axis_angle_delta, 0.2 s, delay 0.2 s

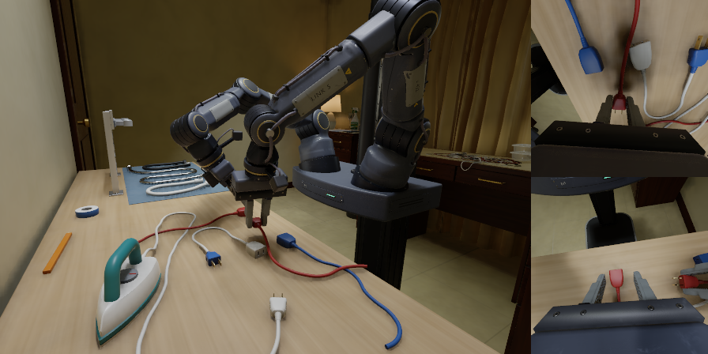R 483 46 56, -56 4 -83, 7 100 0, 50. L 503 175 40, -5 -25 -97, 98 -17 -1, 24. Camera 765 700 282, -47 -85 -23, -88 48 0

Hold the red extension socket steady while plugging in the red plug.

right position: -0.2 -0.7 -0.2; rotation: -0.01 0.29 0.96 3.0
left position: -0.1 -0.3 0.0; rotation: -0.04 0.04 -1.00 0.7; gripper: 0.1
